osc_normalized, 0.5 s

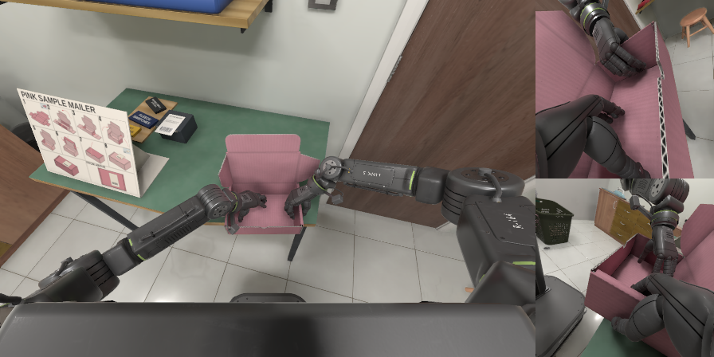R 399 -98 801, -31 -1 -95, -3 100 0, 12, tips 15 28 103, 18 52 105, 4 53 105, -10 54 101, -23 52 92. L 413 52 792, 1 -1 -100, -59 81 -1, 81, tips 11 9 103, 17 -88 105, 3 -92 104, -11 -90 102, -24 -88 86. Base. Head 0 56. Camera 117 0 1439, 56 0 -83, 0 -100 0

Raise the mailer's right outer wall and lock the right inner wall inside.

[0.008, 0.000, 0.090, 0.000, 0.000, 0.000, 0.99, 0.017, 0.104, -0.069, -0.007, -0.057, -0.030, 0.000, -0.034, -0.014, -0.005, -0.018, -0.004, -0.001, -0.008, 0.001, 0.005, 0.000, -0.003, 0.000, 0.000, 0.000, -1.00, 0.000, 0.000, 0.000, 0.000, 0.000, 0.000, 0.000, 0.000, 0.000, 0.000, 0.000, 0.000, 0.000, 0.000, 0.000, 0.000, 0.000, 0.000, 0.000, 0.000]
